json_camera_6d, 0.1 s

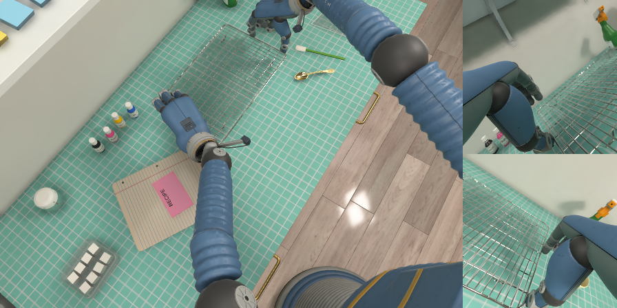R 136 -428 1299, 3 39 92, -83 -51 24, 73, tips 22 8 198, 23 143 200, 10 70 117, -18 65 104. L -167 -127 1163, -28 -7 96, 50 84 21, 90, tips 26 -17 198, 37 -133 200, 7 -133 200, -22 -134 194. Camera 2073, -4 -37 -93
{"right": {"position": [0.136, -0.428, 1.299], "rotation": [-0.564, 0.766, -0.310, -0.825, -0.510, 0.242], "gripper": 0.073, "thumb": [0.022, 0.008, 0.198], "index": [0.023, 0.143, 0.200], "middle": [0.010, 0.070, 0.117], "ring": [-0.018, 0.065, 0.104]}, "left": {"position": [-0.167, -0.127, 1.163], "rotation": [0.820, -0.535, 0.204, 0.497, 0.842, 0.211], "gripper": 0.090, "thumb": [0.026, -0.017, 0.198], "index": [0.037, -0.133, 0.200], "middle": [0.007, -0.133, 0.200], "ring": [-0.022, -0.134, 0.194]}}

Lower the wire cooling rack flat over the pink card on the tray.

{"right": {"position": [0.122, -0.396, 1.282], "rotation": [-0.575, 0.755, -0.315, -0.818, -0.525, 0.235], "gripper": 0.073, "thumb": [0.027, 0.007, 0.198], "index": [0.027, 0.143, 0.200], "middle": [0.010, 0.070, 0.117], "ring": [-0.018, 0.065, 0.105]}, "left": {"position": [-0.178, -0.114, 1.152], "rotation": [0.827, -0.535, 0.174, 0.498, 0.840, 0.216], "gripper": 0.075, "thumb": [0.040, -0.026, 0.198], "index": [0.037, -0.133, 0.200], "middle": [0.007, -0.133, 0.200], "ring": [-0.022, -0.134, 0.194]}}
